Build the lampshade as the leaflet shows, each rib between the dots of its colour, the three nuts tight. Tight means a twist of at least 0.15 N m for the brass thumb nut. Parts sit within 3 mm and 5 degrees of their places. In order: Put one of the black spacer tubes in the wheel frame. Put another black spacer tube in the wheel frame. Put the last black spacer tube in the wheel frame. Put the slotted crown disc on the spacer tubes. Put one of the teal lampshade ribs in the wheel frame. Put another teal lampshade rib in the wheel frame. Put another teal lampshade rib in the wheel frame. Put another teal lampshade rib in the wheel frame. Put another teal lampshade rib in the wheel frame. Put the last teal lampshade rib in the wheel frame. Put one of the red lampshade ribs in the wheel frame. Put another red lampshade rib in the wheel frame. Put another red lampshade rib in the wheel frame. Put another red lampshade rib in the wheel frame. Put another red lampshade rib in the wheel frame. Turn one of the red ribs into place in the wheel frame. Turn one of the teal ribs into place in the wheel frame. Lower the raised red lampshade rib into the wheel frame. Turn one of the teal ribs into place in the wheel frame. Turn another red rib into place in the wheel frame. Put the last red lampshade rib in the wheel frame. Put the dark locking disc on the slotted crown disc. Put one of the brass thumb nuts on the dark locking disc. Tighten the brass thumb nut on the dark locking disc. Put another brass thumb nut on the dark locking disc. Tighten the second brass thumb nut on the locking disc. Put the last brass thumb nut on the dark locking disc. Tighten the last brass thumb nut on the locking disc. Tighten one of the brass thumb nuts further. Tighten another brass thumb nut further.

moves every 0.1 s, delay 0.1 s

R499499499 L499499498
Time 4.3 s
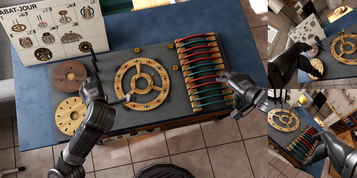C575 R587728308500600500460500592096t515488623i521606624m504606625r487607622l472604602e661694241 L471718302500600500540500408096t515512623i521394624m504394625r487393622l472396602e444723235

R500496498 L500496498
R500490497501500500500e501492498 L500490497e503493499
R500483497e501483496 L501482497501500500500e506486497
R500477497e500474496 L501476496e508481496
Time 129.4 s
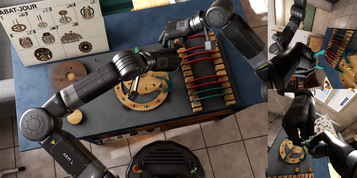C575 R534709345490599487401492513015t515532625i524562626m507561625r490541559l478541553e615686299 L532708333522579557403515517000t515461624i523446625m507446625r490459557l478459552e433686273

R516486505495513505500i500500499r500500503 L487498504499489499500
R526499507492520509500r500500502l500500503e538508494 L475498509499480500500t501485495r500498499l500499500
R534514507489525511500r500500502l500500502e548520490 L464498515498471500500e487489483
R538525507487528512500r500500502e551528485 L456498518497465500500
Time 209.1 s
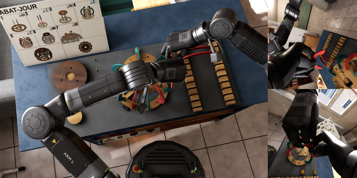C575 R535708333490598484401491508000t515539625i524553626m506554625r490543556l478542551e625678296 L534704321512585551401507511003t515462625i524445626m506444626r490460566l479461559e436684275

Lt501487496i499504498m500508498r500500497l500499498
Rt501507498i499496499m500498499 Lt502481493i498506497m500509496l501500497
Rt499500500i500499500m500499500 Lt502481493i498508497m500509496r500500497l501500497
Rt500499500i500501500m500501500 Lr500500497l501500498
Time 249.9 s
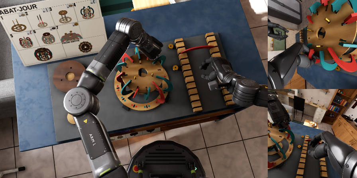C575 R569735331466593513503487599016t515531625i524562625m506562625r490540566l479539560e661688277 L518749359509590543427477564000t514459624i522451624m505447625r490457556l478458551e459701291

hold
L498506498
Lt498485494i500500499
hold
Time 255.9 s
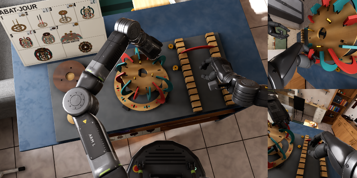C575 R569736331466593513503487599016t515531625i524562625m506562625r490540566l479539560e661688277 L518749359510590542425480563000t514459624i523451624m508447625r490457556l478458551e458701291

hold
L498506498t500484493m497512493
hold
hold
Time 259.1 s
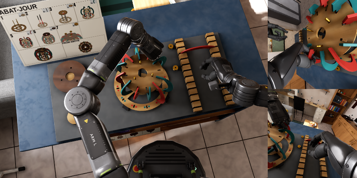C575 R570736331466593513503487599016t515531625i524562625m506562625r490540566l479539560e661688278 L518749359508590543428475565000t514459624i523452624m506447625r490457556l478458551e459701292

hold
L497503497
L497500497500500500500
L497498497
L497496497
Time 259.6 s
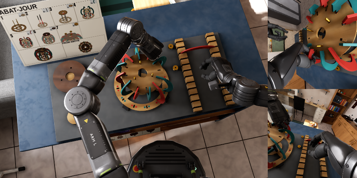C575 R569736331466593513503487599016t515531625i524562625m506562625r490540566l479539560e661688277 L518749359508590543428476565000t514459624i523450624m505447625r490457556l478458551e459700291

L497496497i500499500
L498497497
hold
hold
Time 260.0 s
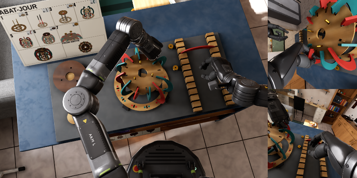C575 R569735331466593513503487599016t515531625i524562625m506562625r490540566l479539560e661688277 L517748358508590543428475565000t514459624i523450624m505447625r490457556l478458551e458700291

hold
hold
L500502499498501499500
L500504499497501499500
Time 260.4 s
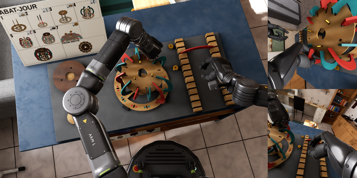C575 R569735331466593513503487599016t515531625i524562625m506562625r490540566l479539560e661688277 L517748358508590543428476565000t514459624i523449624m505447625r490457556l478458551e459700291

L501504499497501499500
L500504499
L500505499
L499505498
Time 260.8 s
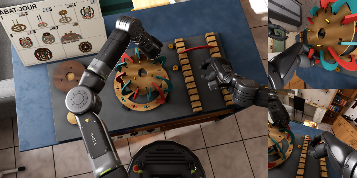C575 R569736331466593513503487599016t515531625i524562625m506562625r490540566l479539560e661688277 L518749359510591540429479567000t514459624i523450624m505447625r490457556l478458551e461701292

L499505498
L498506498
hold
L498506497
hold
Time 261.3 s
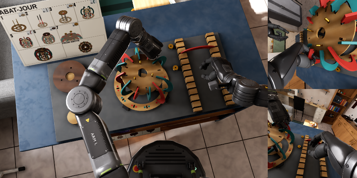C575 R569736331466593513503487599016t515531625i524562625m506562625r490540566l479539560e661688277 L518749359510591540429479567000t514459624i522451624m505447625r490457556l478458551e461701292

L498506498
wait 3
L498503498
L498501498
L498498498
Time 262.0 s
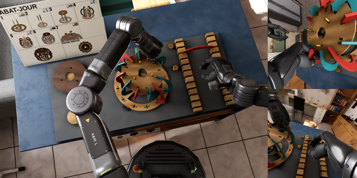C575 R569736331466593513503487599016t515531625i524562625m506562625r490540566l479539560e661688278 L518749359510591540429479567000t514459624i522451624m505447625r490457556l478458551e461701292

L498496497
L499496497
hold
hold
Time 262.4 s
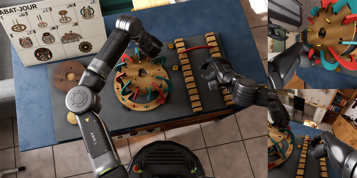C575 R569736331466593513503487599016t515531625i524562625m506562625r490540566l479539560e661688277 L518748359510591540429479567000t514459624i523450624m505447625r490457556l478458551e460700292

hold
hold
L499502497501499500500
L499504497501498501500
L499505497
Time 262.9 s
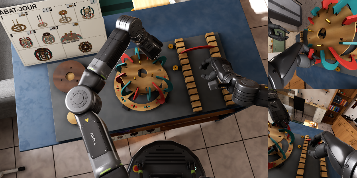C575 R569736331466593513503487599016t515531625i524562625m506562625r490540566l479539560e661688277 L518749359509591541428478566000t514459624i523450624m505447625r490457556l478458551e460701292

L498505497
hold
L498506498
hold
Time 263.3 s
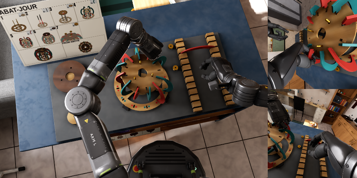C575 R569735331466593513503487599016t515531625i524562625m506562625r490540566l479539560e661688277 L518749359509591541428477565000t514459624i522451623m505447625r490457556l478458551e460701292

L498506498
L498506497
hold
hold
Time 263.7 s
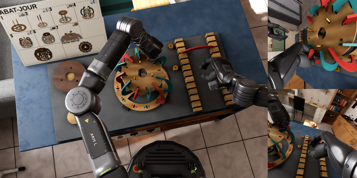C575 R569736331466593513503487599016t515531625i524562625m506562625r490540566l479539560e661688277 L518749359509591541428477565000t514459624i522452623m505447625r490457556l478458551e460701292

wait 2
L497503497
L497500497
L497498497
L497496497
L498496497
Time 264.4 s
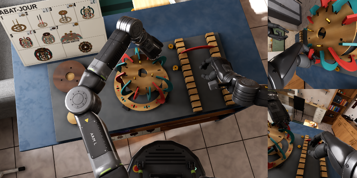C575 R569736331466593513503487599016t515531625i524562625m506562625r490540566l479539560e661688277 L518749359508591541428477566000t514459624i523450624m505447625r490457556l478458551e460701292

Lt499483493m500512493
hold
hold
hold
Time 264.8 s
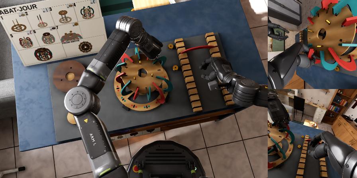C575 R569735331466593513503487599016t515531625i524562625m506562625r490540566l479539560e661688277 L517748358508591541428477565000t515459624i523450624m508446625r490457556l478458551e460701292

L499502498500501499500
L499504498
L499505499499501499500e502501500
L499506499e502501500
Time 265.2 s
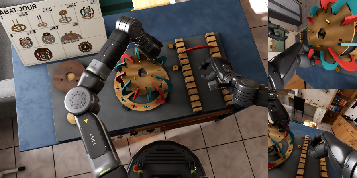C575 R569735331466593513503487599016t515531625i524562625m506562625r490540566l479539560e661688277 L517748358510591541428478566000t515459624i523450624m508446625r490457556l478458551e460701292

L498506499e501501500
L498507498
hold
hold
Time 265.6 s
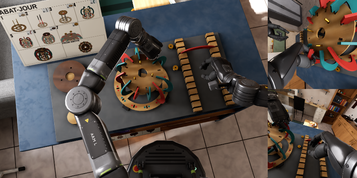C575 R569736331466593513503487599016t515531625i524562625m506562625r490540566l479539560e661688277 L518749359510591540429479567000t514459624i522451623m508446625r490457556l478458551e460701292

Lt500482492i501497501
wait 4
L498503497
L498501497
L498498497
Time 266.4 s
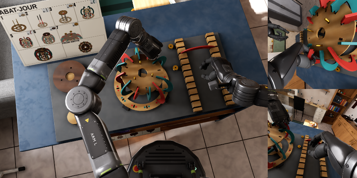C575 R569736331466593513503487599016t515531625i524562625m506562625r490540566l479539560e661688277 L518749359510591540429479567000t514460624i523451623m508447625r490457556l478458551e460701292

L498496497
Lt501482492
hold
hold
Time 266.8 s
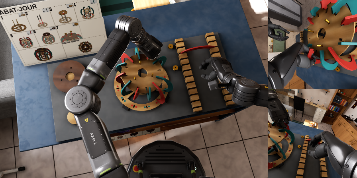C575 R569735331466593513503487599016t515531625i524562625m506562625r490540566l479539560e661688277 L517748359510591540429479567000t515459623i523450624m508446625r490457556l478458551e460700292

hold
hold
L499499498500498496500
L499499498500496492500
L498501498501496491500
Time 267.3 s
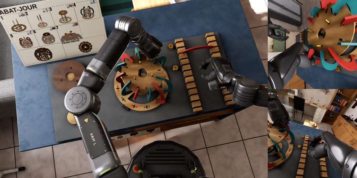C575 R569736331466593513503487599016t515531625i524562625m506562625r490540566l479539560e661688277 L517748359512591540427481565000t515459623i523449624m508446625r490457556l478458551e458701291

L499502499501497492500
hold
hold
hold
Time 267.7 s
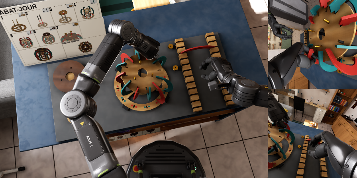C575 R569735331466593513503487599016t515531625i524562625m506562625r490540566l479539560e661688277 L517748359519589542423487563000t515459623i523449624m508446625r490457556l478458551e456703289

L500501498
hold
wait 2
L501503498499500500500
L502505498
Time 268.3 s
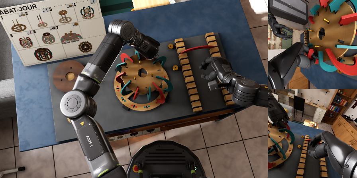C575 R569736331466593513503487599016t515531625i524562625m506562625r490540566l479539560e661688277 L517748359519589542423487563000t515459623i523449624m508446625r490457556l478458551e456704289

L501506498
L500507498500501500500
L500506498
L499507498
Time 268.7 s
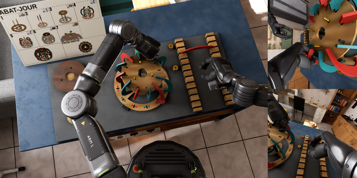C575 R569735331466593513503487599016t515531625i524562625m506562625r490540566l479539560e661688277 L518749359519589541423488563000t515459623i523451624m508447625r490457556l478458551e457704290

hold
L499508498
hold
L499507498500500501500t502482492i501498501
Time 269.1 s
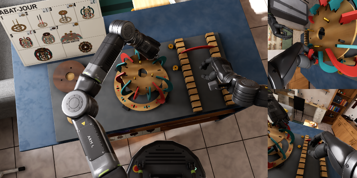C575 R569735331466593513503487599016t515531625i524562625m506562625r490540566l479539560e661688278 L518749359520589541423488563000t515459623i523451624m508447625r490457556l478458551e457704290

hold
hold
hold
L498505498
L498502498
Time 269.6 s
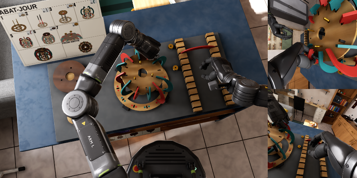C575 R569736331466593513503487599016t515531625i524562625m506562625r490540566l479539560e661688278 L518749359519589541423488563000t515460623i523451624m508447625r490457556l478458551e457704290

L498499498
L498497498
L499497498
hold
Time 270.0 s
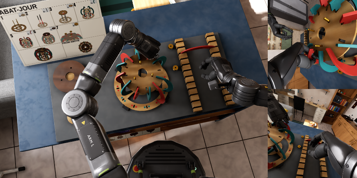C575 R569736331466593513503487599016t515531625i524562625m506562625r490540566l479539560e661688277 L518748359519589541424487563000t516459623i523449624m508447625r490457556l478458551e457704290

hold
hold
hold
R495498491500496498500t500497500i500503500m500504500
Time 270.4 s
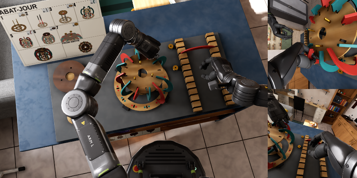C575 R569735331466593513503487599016t515531625i524562625m506562625r490540566l479539560e661688277 L518748359519589541424487563000t516459623i523449624m508447625r490457556l478458551e457704290

R490497482500493495500
R484495472500488492500
R480494465499485491500i500501500e490485508
R478494461499484490500
